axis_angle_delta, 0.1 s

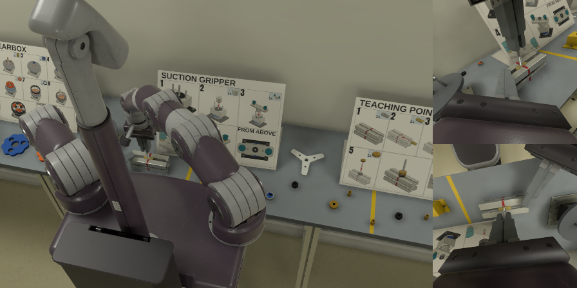R 419 201 105, 1 -1 -100, -2 100 -1, 6. L 398 259 63, 85 -49 -20, -52 -71 -47, 0. Base. Camera -501 -326 1417, 59 18 -79, 24 -97 -5

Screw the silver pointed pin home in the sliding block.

right position: 0.0 -0.1 -0.4; rotation: 0.02 0.00 -1.00 28.0; gripper: 0.0
left position: 0.0 0.0 -0.6; rotation: 0.41 0.91 0.05 1.5
base: 0.0 0.0 0.0
